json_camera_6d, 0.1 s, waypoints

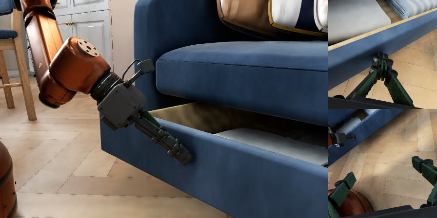R -317 -14 236, 72 56 41, 28 30 -91, 138. L 36 89 605, 74 66 10, -7 22 -97, 0. Camera 306, 0 -97 -23
{"right": {"position": [-0.317, -0.014, 0.236], "rotation": [0.634, -0.771, -0.061, 0.281, 0.304, -0.910], "gripper": 0.138}, "left": {"position": [0.036, 0.089, 0.605], "rotation": [0.666, -0.718, -0.204, -0.065, 0.216, -0.974], "gripper": 0.000}}

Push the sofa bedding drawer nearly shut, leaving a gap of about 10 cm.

{"right": {"position": [-0.317, -0.014, 0.236], "rotation": [0.634, -0.771, -0.061, 0.281, 0.304, -0.910], "gripper": 0.138}, "left": {"position": [0.099, 0.076, 0.660], "rotation": [0.684, -0.701, -0.202, -0.067, 0.215, -0.974], "gripper": 0.000}}
